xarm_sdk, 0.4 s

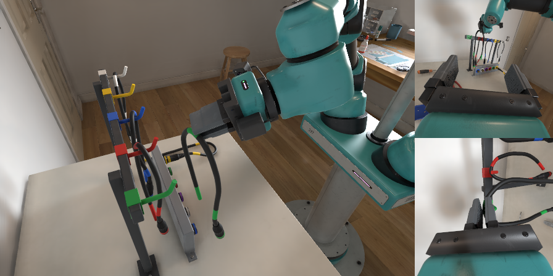R 770 180 423, 89 -23 -39, -43 -16 -89, 9. L 348 405 339, 85 -46 28, -47 -88 0, 94. Camera 864 480 665, -25 -72 -65, -94 33 1
right.set_servo_cartesian([769.8, 180.4, 422.5, -114.0, -14.1, -98.1])
right.set_gripper_position(81)
left.set_servo_cartesian([347.7, 405.4, 339.1, -0.7, -74.0, 152.4])
left.set_gripper_position(850)

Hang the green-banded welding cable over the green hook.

right.set_servo_cartesian([809.9, 209.3, 417.4, -109.6, -9.3, -98.2])
right.set_gripper_position(0)
left.set_servo_cartesian([347.6, 405.3, 339.2, -0.7, -74.0, 152.4])
